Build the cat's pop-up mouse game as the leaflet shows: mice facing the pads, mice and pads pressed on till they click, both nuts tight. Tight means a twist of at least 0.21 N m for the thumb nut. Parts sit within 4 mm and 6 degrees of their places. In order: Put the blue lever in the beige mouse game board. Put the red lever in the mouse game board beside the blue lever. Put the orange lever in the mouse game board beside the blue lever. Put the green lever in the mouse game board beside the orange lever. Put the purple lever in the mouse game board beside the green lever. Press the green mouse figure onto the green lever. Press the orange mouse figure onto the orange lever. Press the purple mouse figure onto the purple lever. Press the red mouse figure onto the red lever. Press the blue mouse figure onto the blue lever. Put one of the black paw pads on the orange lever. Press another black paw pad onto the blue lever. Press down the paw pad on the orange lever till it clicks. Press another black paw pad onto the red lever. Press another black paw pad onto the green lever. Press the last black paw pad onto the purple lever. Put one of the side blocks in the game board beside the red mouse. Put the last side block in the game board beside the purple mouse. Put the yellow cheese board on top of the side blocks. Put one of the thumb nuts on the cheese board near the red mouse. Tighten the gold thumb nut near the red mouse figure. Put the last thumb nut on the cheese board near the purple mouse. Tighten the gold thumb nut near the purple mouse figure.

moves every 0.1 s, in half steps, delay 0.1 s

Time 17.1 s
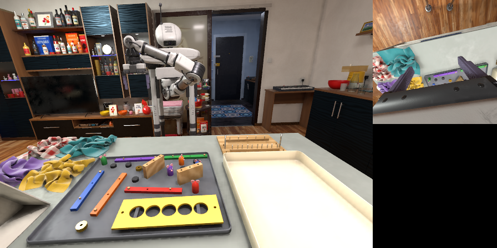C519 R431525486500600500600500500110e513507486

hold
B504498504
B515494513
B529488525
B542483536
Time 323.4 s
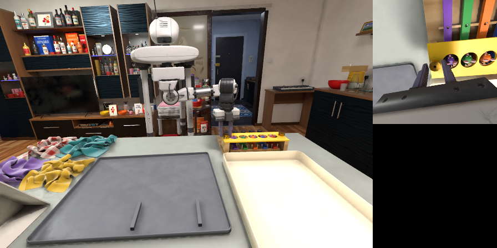C519 R545578434501600500598500519033e563536522

R500498500500384500500
R500500502500384500500
R500500502498384500500
R500500500498384500500
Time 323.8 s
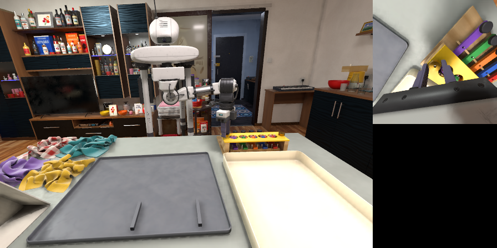C519 R545578435501600500550500587033e563532522

R500500500500384500500
R500500500500382500500
R500500500500382500500
R500500500500384500500
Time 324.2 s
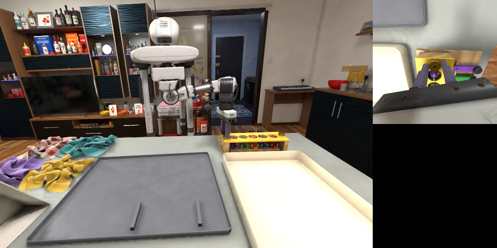C519 R544578435501600500465500594033e562528523

R500500500498384502500e498488504
R500500500498384500500
R500500500500384500500
R500500500500384500500
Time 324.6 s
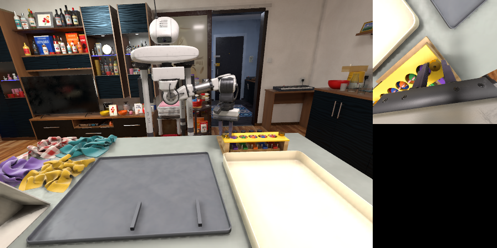C519 R545578435501600500406501534033e562524524

R500500500498384500500
R500500502500382500500
R500500500500382500500
R500500500498384500500
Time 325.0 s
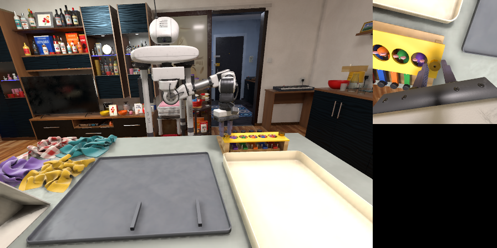C519 R544578435500600500413500450033e560518524

R500500500498384500500
R500498500500384500500e500498500
R500500500500384500500
R500502500500384502500e500504500
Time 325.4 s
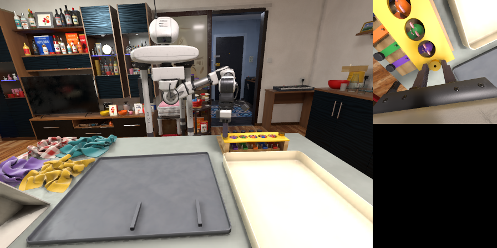C519 R544578435500600499482500402033e559513524

R500500500500384500500e502508500
R500498498500384500500
R500500500500384500500
R500500500500408500467
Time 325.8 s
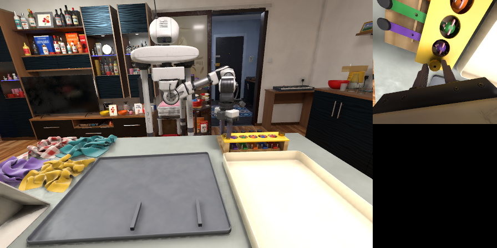C519 R544578434500600499563499423033e559513524

R500500500500454500500
hold
hold
hold
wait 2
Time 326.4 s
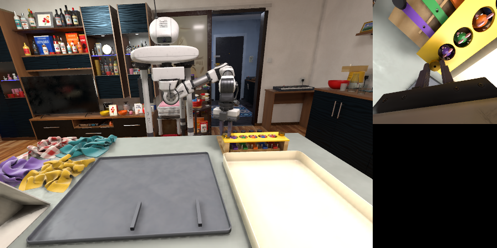C519 R544578434501600499584499446026e557509524

hold
R500500500500548500500e508522502
R500500500500598500500
R500500500500616500500
R500500500500616500500
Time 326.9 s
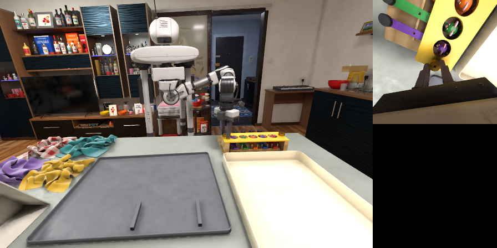C519 R544578434500600499551499414026e559513524

R500500500500616500500
R500500500500616500500
R500500500500616500500
R500500500500616500500e508534496
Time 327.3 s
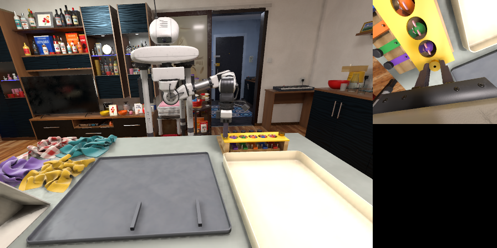C519 R544578435500600499468500405026e561519524

R500500500500616500500
R500500500500616500500
R500500500500618500500
R500500500500618500500
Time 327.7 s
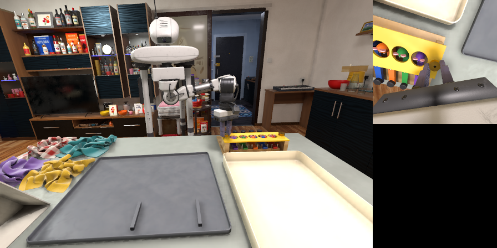C519 R545578435500600500407500463026e562525524

R500500500500616500500
R500500500500616500500
R500500500500616500500
R500500500500616500500
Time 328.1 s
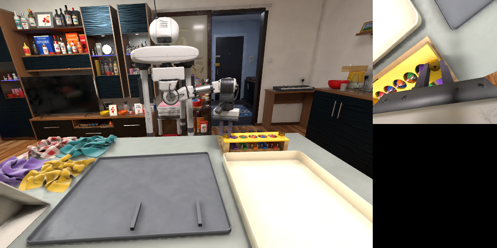C519 R545578435500600500412500548026e563530523

R500500500500618498500
R498500500500618498500
R498500500500616500500
R500500500500616500500e500494504
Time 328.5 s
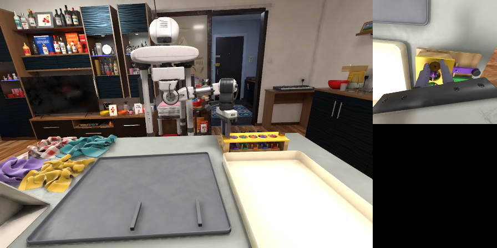C519 R545578435501600500480500598026e563533522

R500500500500616500500
R500500500500616500500
R498500500500618500500
R498500500500618500500
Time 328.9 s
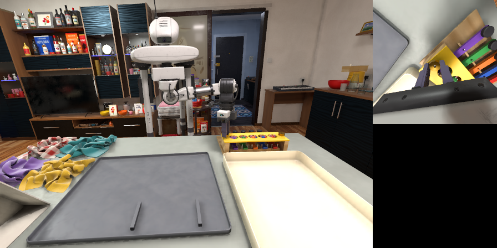C519 R545578435501600499562500579026e563534522

R498500500500616500500
R500500500500608500500
R500500500500568500500
R500500500500526500500
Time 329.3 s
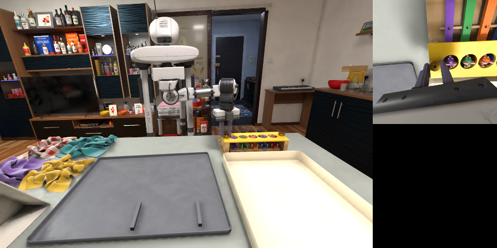C519 R545578435500600499599500510026e564537522

hold
hold
R500500500500498500514
R500500500500498500507
hold
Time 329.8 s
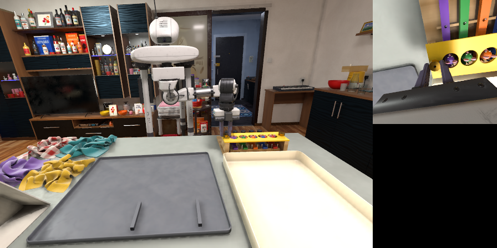C519 R545578435500600499600500506026e564537522

hold
hold
hold
R500500500500492500500
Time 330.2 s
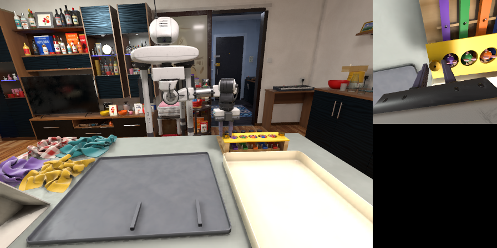C519 R545578435500600499600500506033e564537522

R500500500500452500500
R500498500500410500500
R500498500500388500500
R500498500500384500500
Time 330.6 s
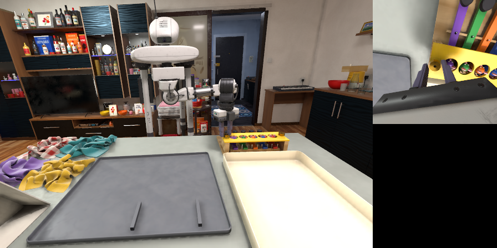C519 R545578435501600499587500549033e563536522

R500500500500384500500
R500500500500384500500
R500500500500382500500
R500500500500382500500
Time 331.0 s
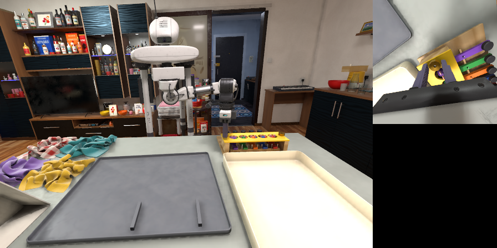C519 R545578435501600500519500598033e563532522

R500500500498384500500
R500500502498384500500
R500500500500384500500
R500500500500384502500
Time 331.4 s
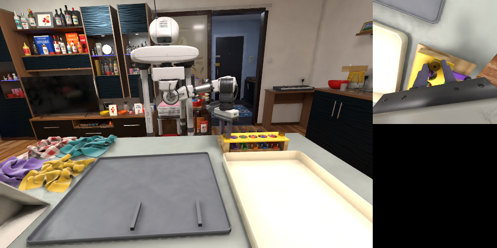C519 R545578435501600500437501578033e562527523

R500500500498384502500
R500500500500384500500
R500500500500384500500
R500500500500382500500
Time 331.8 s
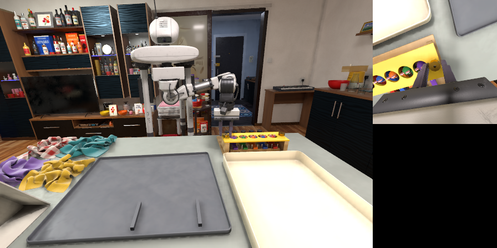C519 R544578434500600500400500502033e561522524

R500500502500382500500
R500498500500384500500
R500500500500384500500
R500500500500384500500e494480502
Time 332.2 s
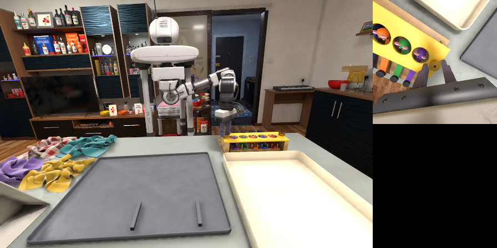C519 R544578435500600500434500425033e560515524

R500500500500384500500e502504502
R500500500500384500500
R500500500500384500500e500502502
R500500500500384498500e502506502
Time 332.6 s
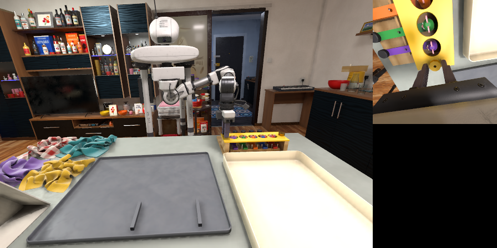C519 R545578435500600500515500401033e559513524

R500500500500384500500
R500500500500390500467
R500500500500430500500
hold
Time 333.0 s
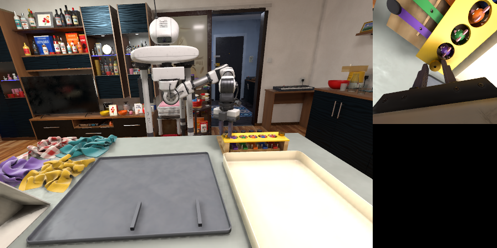C519 R545578435501600499582499443033e558510524

hold
R500500500500500500500
hold
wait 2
R500500500500548500500
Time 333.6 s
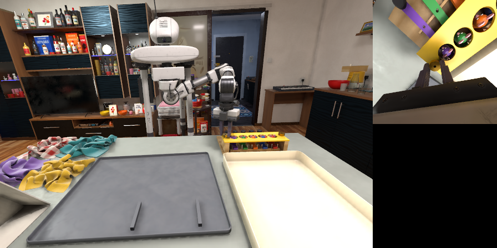C519 R544578434500600499584499446026e557509524

R500500500500598500500
R500500500500616500500e514540501
R500500500500616500500
R500500500500616500500
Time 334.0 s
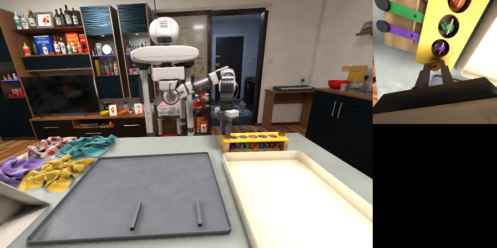C519 R544578435500600499542499409026e559515524

R500500500500616500500
R500500500500616500500
R500500500500616500500
R500500500500618500500
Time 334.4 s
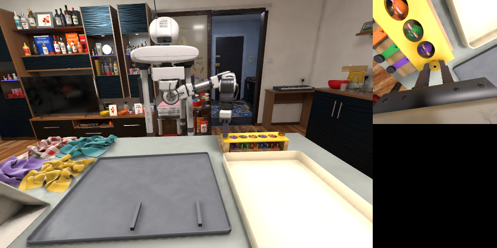C519 R545578435500600499458500409026e561521524

R500500500500618500500e506530496
R500500500500616500500
R500500500500616500500
R500500500500616500500
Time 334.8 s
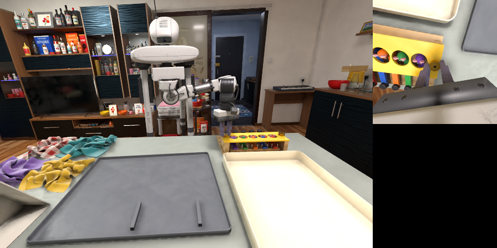C519 R545578435500600500404500474026e562527523

R500500500500616500500
R500500500500618500500
R500500500500618500500
R500500500500616500500
